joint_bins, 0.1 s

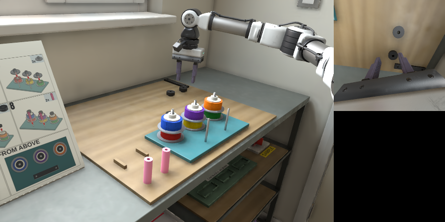R joints 55 92 -85 77 91 -95 -90, 818 -171 69, -1 1 -100, 93 37 -1, 48. Torso joints 565. Base. Camera 185 676 404, 59 -70 -41, -74 -67 7

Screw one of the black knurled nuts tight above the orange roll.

127 126 126 125 126 130 122 112 129 128 128 128
